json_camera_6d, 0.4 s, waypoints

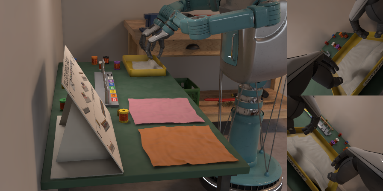R 28 -264 2039, -3 94 34, -95 8 -31, 22, tips 15 28 124, 21 65 125, 4 65 126. L 59 -204 1880, -3 94 33, 100 1 5, 22, tips 15 -28 124, 21 -65 125, 4 -66 126. Base. Camera 535, 3 -94 -34
{"right": {"position": [0.028, -0.264, 2.039], "rotation": [0.317, 0.332, -0.888, -0.948, 0.083, -0.308], "gripper": 0.022, "thumb": [0.015, 0.028, 0.124], "index": [0.021, 0.065, 0.125], "middle": [0.004, 0.065, 0.126]}, "left": {"position": [0.059, -0.204, 1.880], "rotation": [-0.046, -0.336, 0.941, 0.999, 0.012, 0.053], "gripper": 0.022, "thumb": [0.015, -0.028, 0.124], "index": [0.021, -0.065, 0.125], "middle": [0.004, -0.066, 0.126]}, "base": [0.000, 0.000, 0.000]}

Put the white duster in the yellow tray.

{"right": {"position": [0.019, -0.258, 2.039], "rotation": [0.317, 0.332, -0.888, -0.948, 0.083, -0.308], "gripper": 0.044, "thumb": [0.015, 0.015, 0.124], "index": [0.021, 0.078, 0.125], "middle": [0.004, 0.079, 0.126]}, "left": {"position": [0.049, -0.199, 1.882], "rotation": [-0.041, -0.335, 0.941, 0.999, 0.014, 0.048], "gripper": 0.045, "thumb": [0.015, -0.015, 0.124], "index": [0.021, -0.079, 0.125], "middle": [0.004, -0.079, 0.126]}, "base": [0.000, 0.000, 0.000]}
